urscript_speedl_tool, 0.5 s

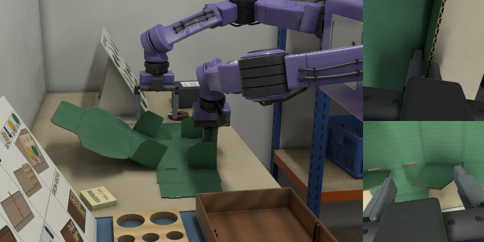R -72 405 1371, -2 100 0, -99 -3 -12, 94. L 76 466 1283, -2 97 26, 100 -1 9, 7. Base. Camera 484, 0 30 96, 100 0 0

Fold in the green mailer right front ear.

speedl(in_tool([0.000, -0.086, 0.002, 0.00, 0.00, 0.00]), a=5) # right
rq_move(48) # right
speedl(in_tool([0.000, 0.000, 0.000, 0.00, 0.00, 0.00]), a=5) # left
rq_move(255) # left
set_base([0.000, 0.000, 0.000])
